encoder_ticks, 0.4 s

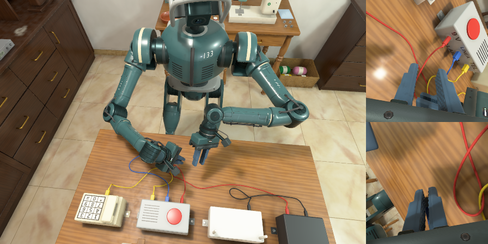R joints 57 21 -54 86 -94 94 -3, 451 -18 77, -26 47 -85, 78 -41 -47, 7. L joints 78 35 -82 121 -133 82 122, 477 55 138, 59 -19 -79, 43 -75 50, 27. Torso joints 350. Base. Camera 790 42 888, -55 -8 -83, -10 99 -2
2696,2287,1435,3023,980,3119,2015,7,2933,2444,1120,3428,536,2977,3441,27,350,0,0,2048

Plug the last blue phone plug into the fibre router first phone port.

2709,2207,1489,2842,1034,3056,2086,0,2884,2403,1108,3473,380,3037,3632,27,350,0,0,2048
